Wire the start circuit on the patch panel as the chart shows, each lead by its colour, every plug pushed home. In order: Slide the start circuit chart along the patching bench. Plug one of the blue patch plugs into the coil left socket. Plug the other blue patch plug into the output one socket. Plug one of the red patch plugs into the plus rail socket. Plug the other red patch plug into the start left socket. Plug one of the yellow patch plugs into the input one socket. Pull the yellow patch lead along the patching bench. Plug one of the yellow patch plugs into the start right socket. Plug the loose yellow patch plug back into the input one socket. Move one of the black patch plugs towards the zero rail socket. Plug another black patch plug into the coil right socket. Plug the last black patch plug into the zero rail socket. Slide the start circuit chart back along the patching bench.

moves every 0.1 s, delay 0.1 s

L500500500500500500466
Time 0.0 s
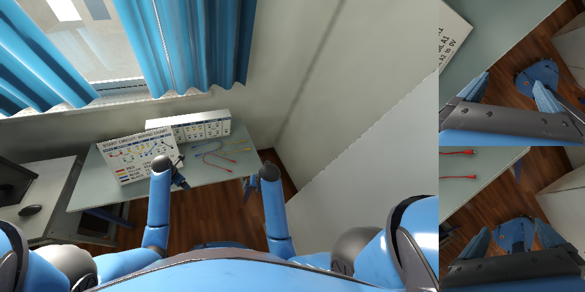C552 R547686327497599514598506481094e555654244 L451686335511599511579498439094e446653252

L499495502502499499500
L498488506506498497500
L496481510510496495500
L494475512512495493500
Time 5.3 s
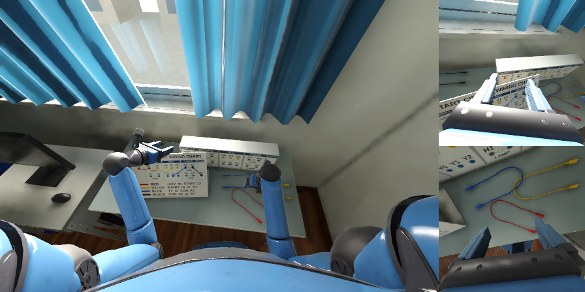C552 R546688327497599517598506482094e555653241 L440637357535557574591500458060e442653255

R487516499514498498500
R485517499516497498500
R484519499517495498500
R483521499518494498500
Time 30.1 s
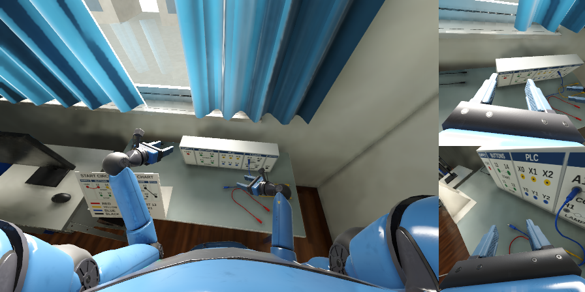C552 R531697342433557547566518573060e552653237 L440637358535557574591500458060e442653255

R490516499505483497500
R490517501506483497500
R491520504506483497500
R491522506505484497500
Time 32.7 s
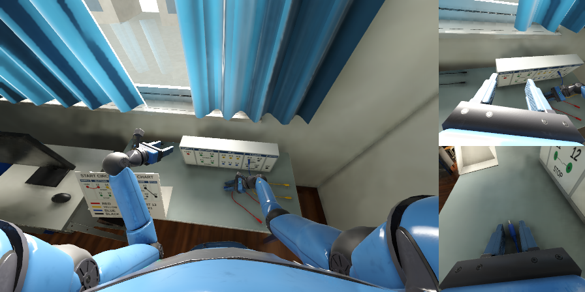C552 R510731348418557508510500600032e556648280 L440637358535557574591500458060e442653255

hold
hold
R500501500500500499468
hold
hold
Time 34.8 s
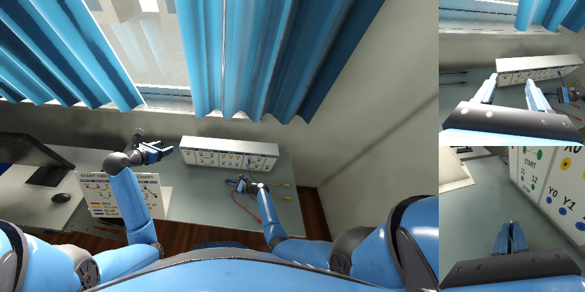C552 R512721353425548545545487588011e555653258 L440637358535557574591500458060e442653255

R501497508504518504500
R501497508503518503500
R502497508502518503500
R502498508501518503500
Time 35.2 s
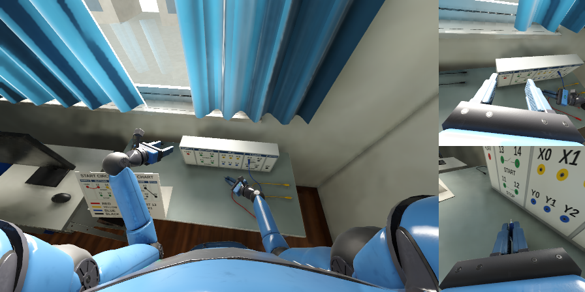C552 R513720357438542566568486572011e554654251 L440637358535557574591500458060e442653255

R502497508501518502500
R502497507500517502500
R503498507499517503500
R503498507498518503500
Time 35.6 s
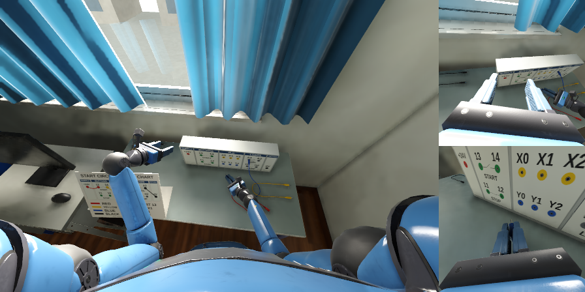C552 R514719361459540582587489549011e555654247 L440637358535557574591500458060e442653255

R503498506497518502500
R503498506496517502500
R503499506495517502500
R502500505494517502500
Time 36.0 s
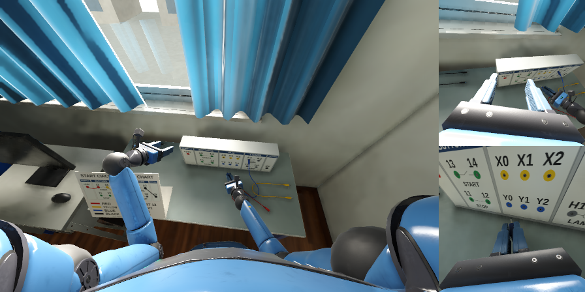C552 R515718363480544588597494524011e555654248 L440637358535557574591500458060e442653255

R502500505494517502500
R502500504494516502500
R502501504493515502500
R502501506493513502500
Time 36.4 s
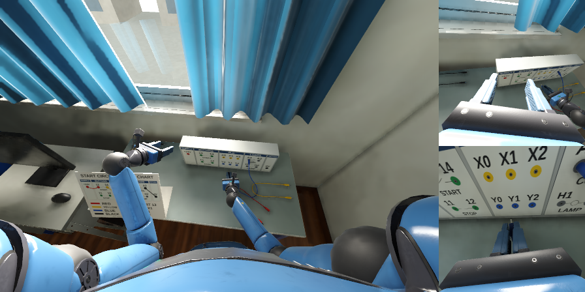C552 R516719365498550586600498503011e553654251 L440637358535557574591500458060e442653255

R502501509494511501500
R502500511496507501500
R502499512498503501500
R501499510499501500500
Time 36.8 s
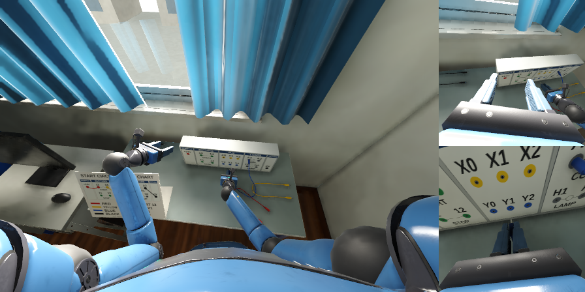C552 R517719369509557582599500490011e549653257 L440637358535557574591500458060e442653255

R500500507
R501500503
hold
hold
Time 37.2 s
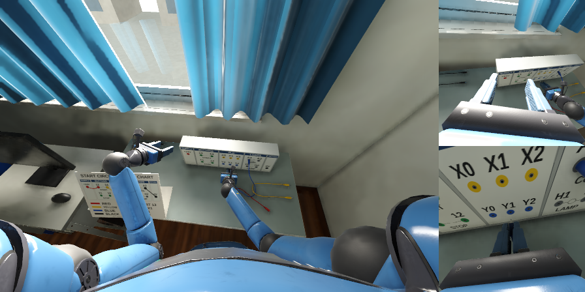C552 R517719372509557581599500489011e548653260 L440637358535557574591500458060e442653255

hold
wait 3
R501499505
R501499510
R501500510
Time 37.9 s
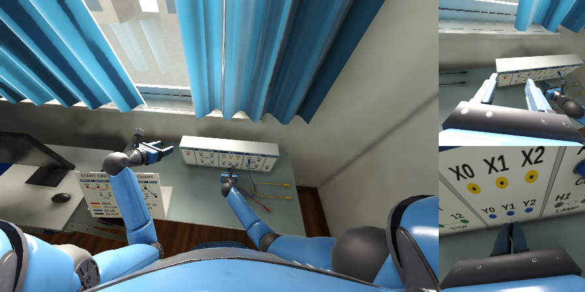C552 R518719373509557582599500489011e547653261 L440637358535557574591500458060e442653255

R501500508
R501500508
R501500507
R501499506
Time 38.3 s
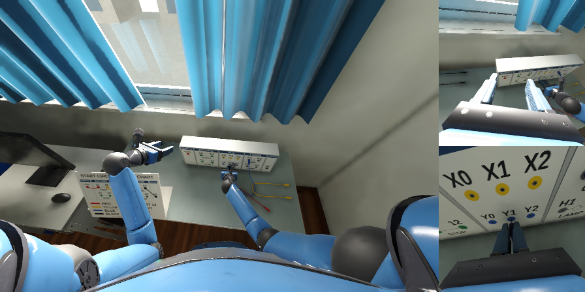C552 R518719377509557581599500489011e546652264 L440637358535557574591500458060e442653255

R501499508
R501499509
R501499510500501500500
R501499511
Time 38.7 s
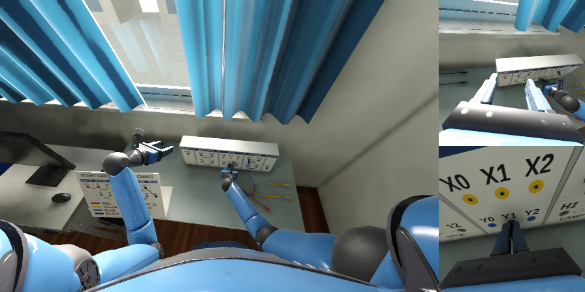C552 R518719379509558581599500489011e545651267 L440637358535557574591500458060e442653256

R501499512
R501499511
R501499507
R500499503
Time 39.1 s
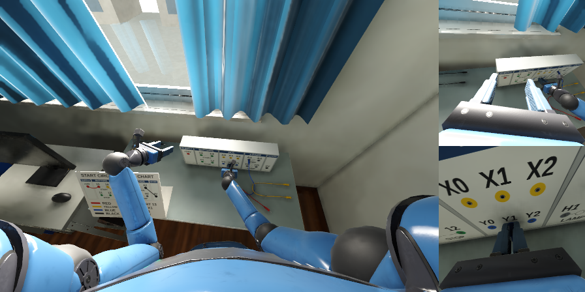C551 R519719381510559580599500489011e545651269 L440637358535557575591500458060e442653256

R500499499
R500499498
hold
hold
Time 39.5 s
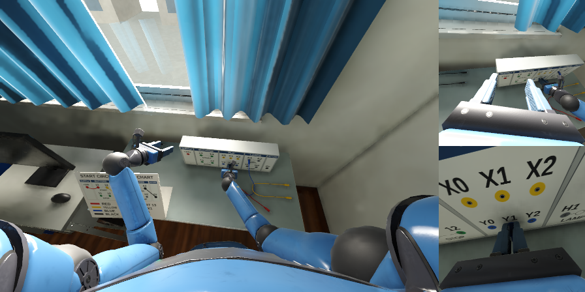C552 R518719379509558581599500489011e545651266 L440637357535557574591500458060e442653255

hold
hold
R500499498500500500519
hold
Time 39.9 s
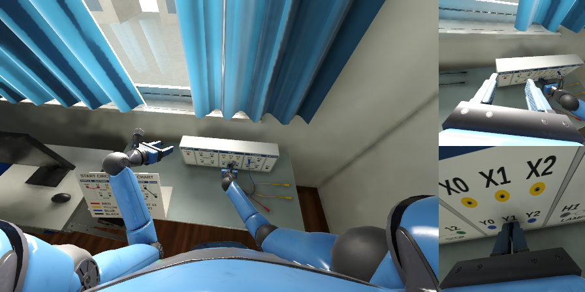C552 R518719380509558581599500489011e545651267 L440637357535557574591500458060e442653255

hold
hold
hold
hold
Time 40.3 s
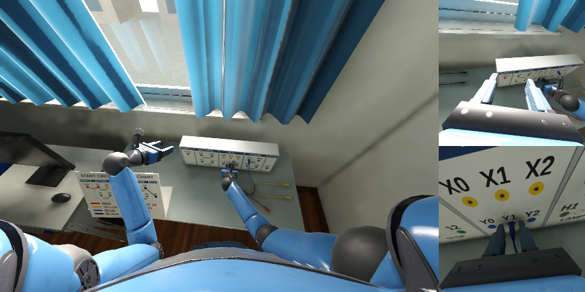C552 R518719380509558581599500489030e545651267 L440637358535557574591500458060e442653255

R499498497 L507505498500503500500
R498494490 L518512493500507500500
R498488482501500500530 L529519487500511500500
R500483478501501500500 L537524482500514500500
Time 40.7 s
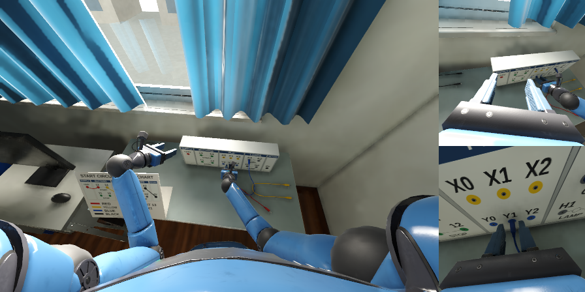C552 R518717376509558581599500489030e546652264 L445641355540557572587500452060e443653252

R503478480500502500500 L542527480500516500500
R508471485500504500500 L543529479500517500500
R514465491500507500500 L543530479500518500500
R519460497500509500500 L543530480500518500500
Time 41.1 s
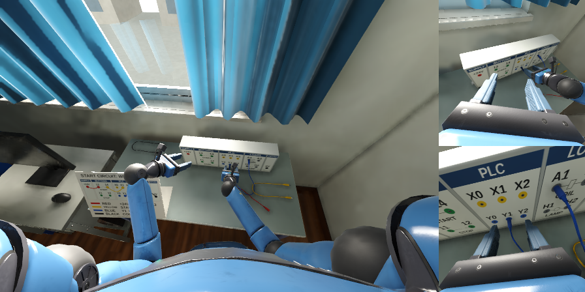C552 R521704368514558580598500482060e551653254 L465655346558557558571500429060e447654241

R523456500500510500500 L543529480500517500500
R524453501501510500500 L543529479500517500500
R525453501501510499500 L542529478500518499500
R526453501500511499500 L542530478499518499500
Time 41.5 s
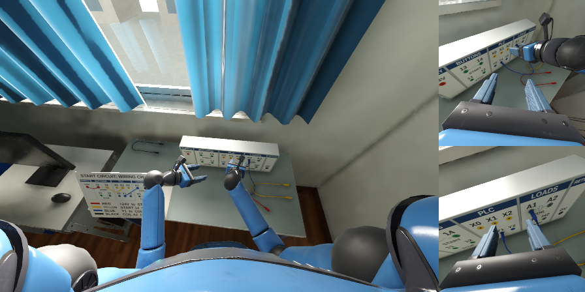C552 R530686368524557578595500470060e553654251 L482666338569557543553501415060e447653236

R525453501500511500500 L542530478499517500500
R525453501500511500500 L541529479500517500500
R525453502500511500500 L541529479500518500500
R525453501500511499500 L541529479500517500500
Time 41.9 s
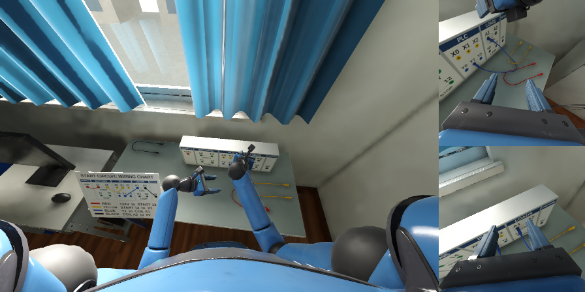C552 R541666368536558573590500456060e552653254 L501679329579557523528500404060e446653235

R523456501500511499500 L542529479500517500500
R521462500500509500500 L541529478500518500500
R516471500500507500500 L540529479500517500500
R511480500500505500500 L540529479500517500500
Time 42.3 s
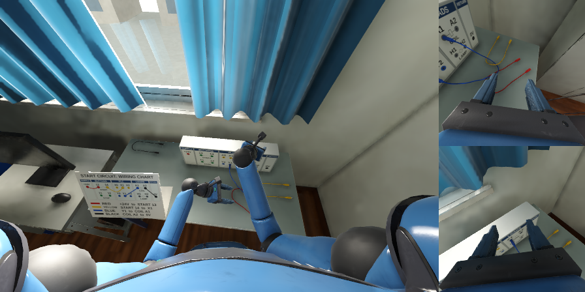C552 R550648368546558568583500444060e549652262 L519693319582557502502500400060e446654241

R506489500501503500500 L540529479500517500500
R502496500 L540529479500517500500
L539529480500516500500
L536528482500514500500
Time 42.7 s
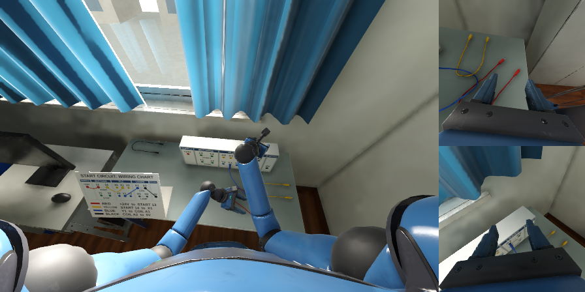C552 R552644368548557566580501441060e548652265 L537706309580557481477500403060e451653251

L529524485500511500500
L522520489500507500500
L515514493500504500500
L508509496
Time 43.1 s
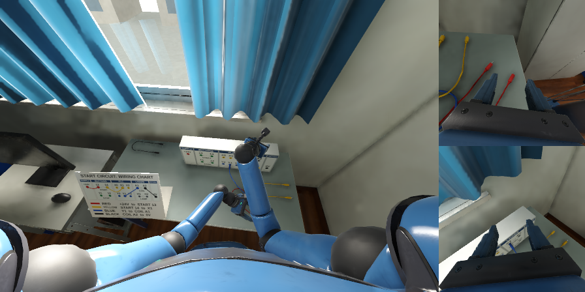C552 R552644368548557566580501441060e548652265 L548716303576557469463500407060e460651261

L503505498
L501501500
hold
hold
hold
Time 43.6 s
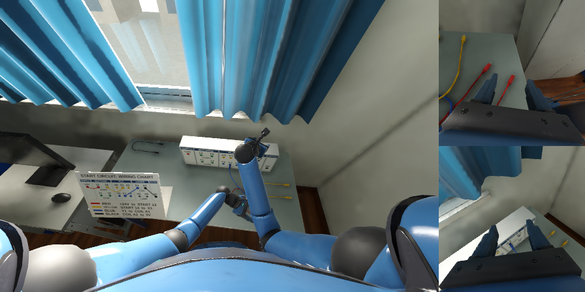C552 R552644368548557566580501441060e548652265 L550718302576557469462500407060e462650263

hold
L505506498500500500474
L510512496
L513516495500501500500
L514518494
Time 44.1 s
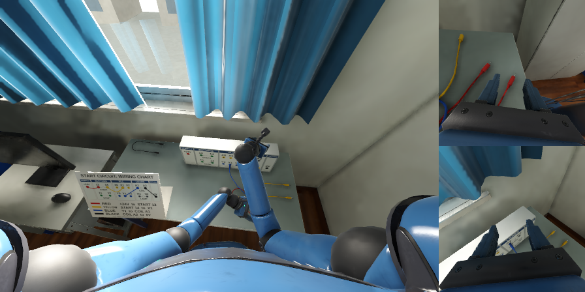C552 R552644368548557566580501441060e548652265 L553722301576557469462500408043e464649265

L513517494
L510515495
L506512497
L504509498
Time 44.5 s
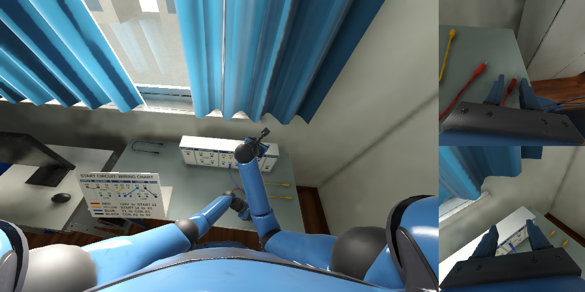C552 R552644368548557566580501441060e548652265 L558729299576557468461500408034e471646270

L502506499
L501504499
hold
L500503500500500501466
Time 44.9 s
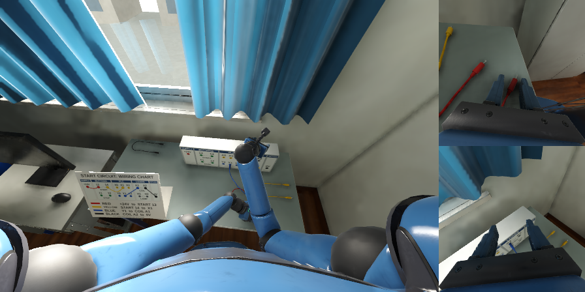C552 R552644368548557566580501441060e548652266 L559731299576557468461500408034e475643274

hold
hold
hold
hold
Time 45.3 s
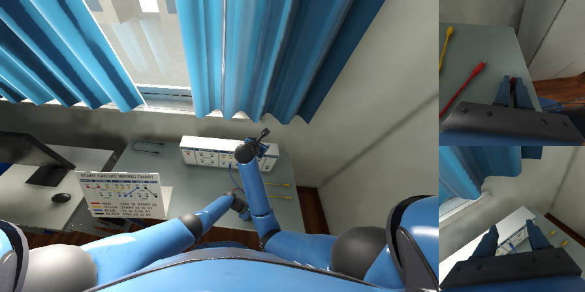C552 R552644368548557566580501441060e548652266 L559731299576557468461500408011e476643275

R501500500
hold
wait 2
L499496499
L497489500500500500500
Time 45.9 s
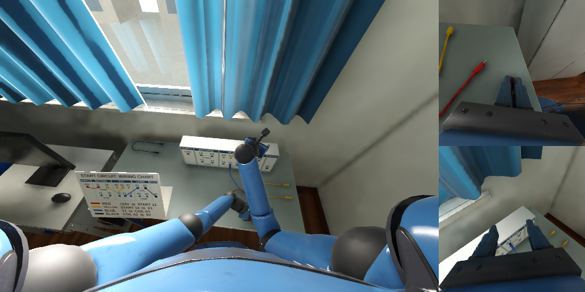C552 R552644368548557566580501441060e548652265 L559731299576557468461500408011e476643274

L494481501500499499500
L489478500501496499500
L483478498501492499500
L479478497501489499500
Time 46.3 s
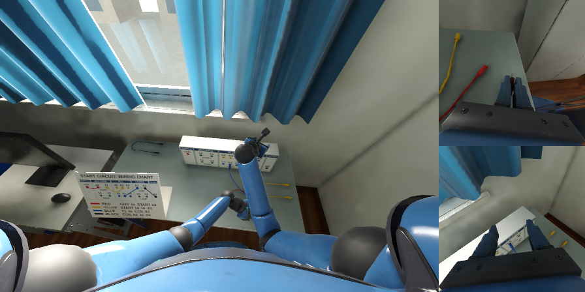C552 R552644368548557566580501441060e548652265 L555723299577557472465501406011e466649265

L475478498501486498500
L472477498500484497500
L469476499500482497500
L466475500500482498500
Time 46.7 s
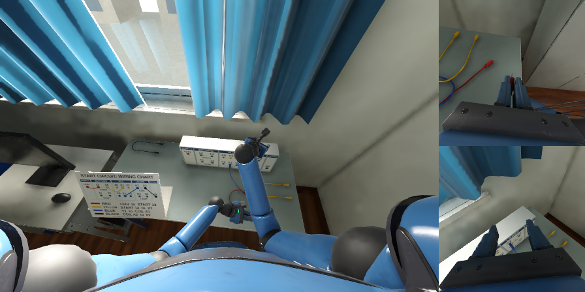C552 R552644368548557566580501441060e548652265 L544713298582556490486502401011e451653247

L463473499500483500500
L461471498500484501500
L459469498499484503500
L458469498498484504500
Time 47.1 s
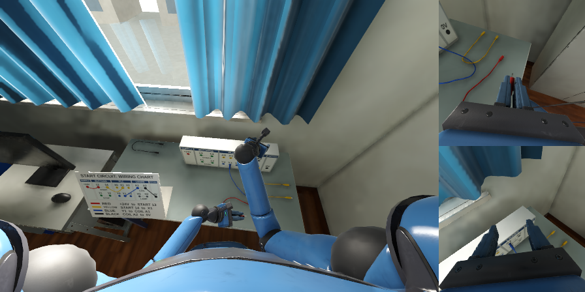C552 R552644368548557566580501441060e548652265 L527701298582556511511502401011e437652228

L458470499497484504500
L457471500497483503500
L457473502498482502500
L458475503498482502500
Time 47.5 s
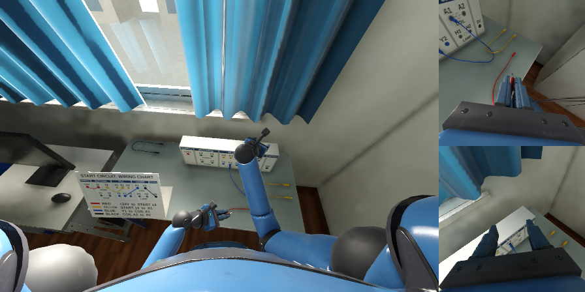C552 R552644368548557566580501441060e548652265 L508688297574561528535499406011e431647211

L460476506499482501500
L461477508500482499500
L461477511502482499500
L461477514504482500500
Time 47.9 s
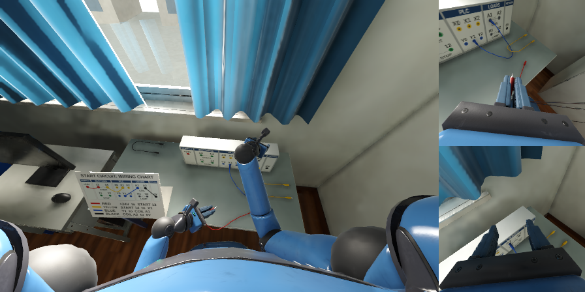C552 R552644368548557566580501441060e548652265 L491677300564561546559498419011e436640196

L461479518505482501500
L460480521505482503500
L459482525505483504500
L459484528505483505500
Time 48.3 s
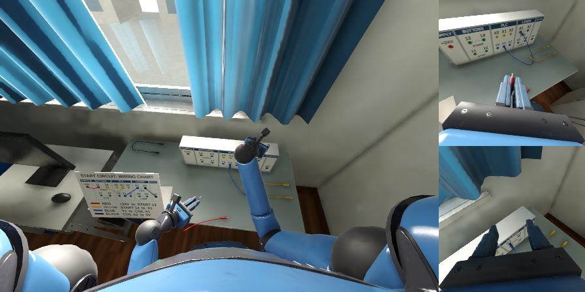C552 R552644368548557566580501441060e548652265 L474668308548559565578505437011e448637190

L461489533504483504500
L464494538503484503500
L470500543503485501500
L477506546504486498500
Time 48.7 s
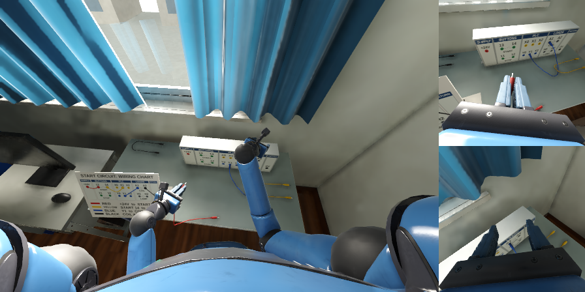C552 R552644368548557566580501441060e548652265 L458664323529557577590512458011e454642198

L484513547503488496500
L490519547502491495500
L495524545501492495500
L497529543500493495500
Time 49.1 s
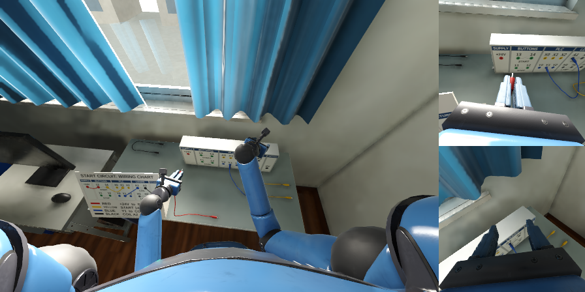C552 R552644368548557566580501441060e548652265 L452671343519552583596507473011e451649213

L497533541499493496500
L496535539498493497500
L496536536497494498500
L496536534496495499500
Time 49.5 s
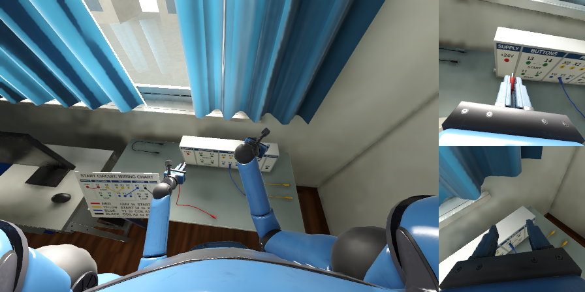C552 R552644368548557566580501441060e548652265 L450685361514553584599501483011e448653230

L497532532496496500500
L498525529497497500500
L500516524
L501508519499499500500
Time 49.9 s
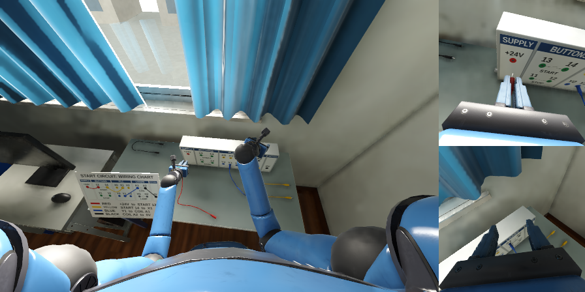C552 R552644368548557566580501441060e548652265 L449698374510557582599500488011e447654245

L501502512
L501500507
hold
hold
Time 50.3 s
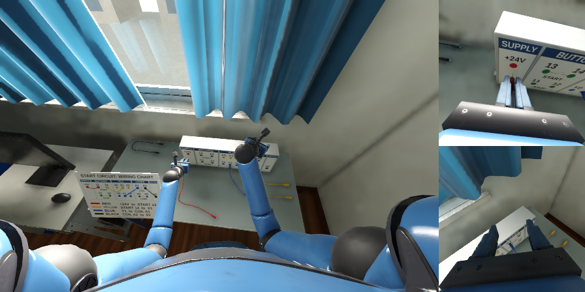C552 R552644368548557566580501441060e548652265 L449699379509557581599500489011e446653252

hold
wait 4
L500499506
L501499511
L501499512
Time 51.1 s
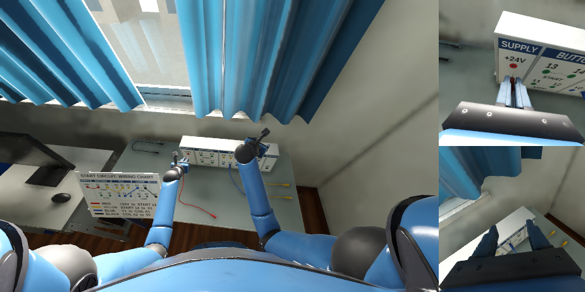C552 R552644368548557566580501441060e548652265 L449699380509557581599500489011e446653253

L501500509
L501499507
L501499507
L501500506
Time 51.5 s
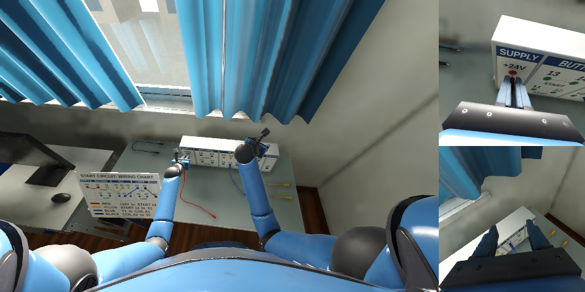C552 R552644368548557566580501441060e548652265 L450699384509557581599500489011e446652257

L501499507
L501499509
L501500511500500500500
L501499511
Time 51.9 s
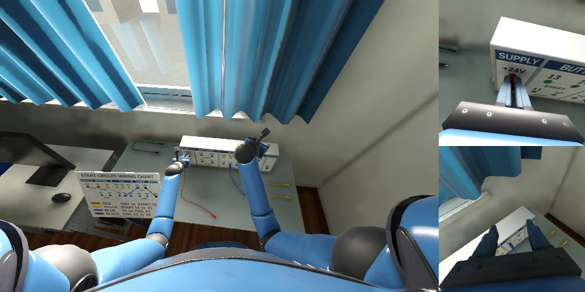C552 R552644368548557566580501441060e548652266 L450699387509558581599500489011e446652262

L501499512
hold
hold
L500499503
